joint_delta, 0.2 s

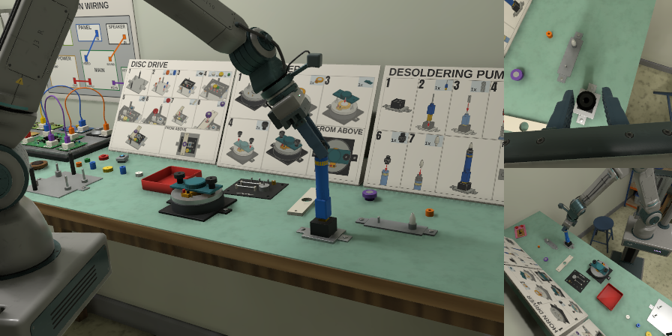R joints 60 23 4 107 -45 30 -113, 310 -523 183, -4 -54 -84, -100 -1 6, 38. Torso joints 532. Base. Camera -769 -611 518, 93 19 -32, 18 -98 -8

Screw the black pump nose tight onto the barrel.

R623536625409667624226500
